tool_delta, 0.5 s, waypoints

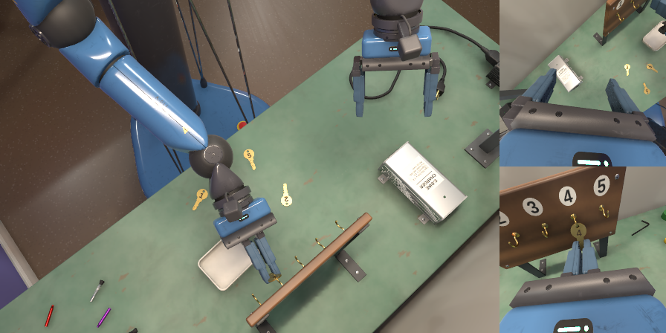R 30 747 96, 45 34 -83, -88 0 -48, 8. L 231 613 344, 15 82 -55, -95 27 14, 94. Camera 876, -1 93 36, 100 1 0

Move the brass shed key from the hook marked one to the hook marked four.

R500500511506527498497 L499500500500500501500
